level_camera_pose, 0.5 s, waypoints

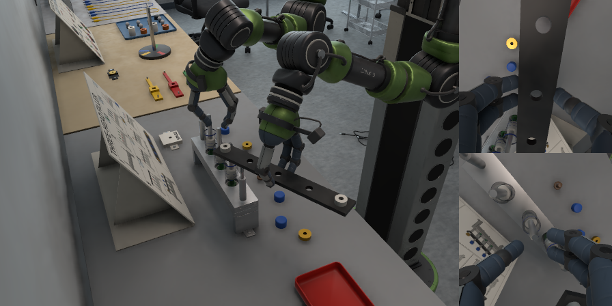R -55 525 844, 13 99 1, 97 -12 -21, 26, tips 0 -22 146, 12 21 147, -12 20 146. L 72 527 644, 1 100 0, -65 0 -76, 35, tips 0 27 145, 12 -25 146, -12 -25 146. Base. Camera 1549, -3 59 80, 100 5 0
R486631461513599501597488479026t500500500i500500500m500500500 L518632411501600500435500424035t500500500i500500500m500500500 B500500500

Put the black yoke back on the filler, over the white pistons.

R488621489507600500598493479026 L503632435501600500420501440020t500488496i500509498m500512496
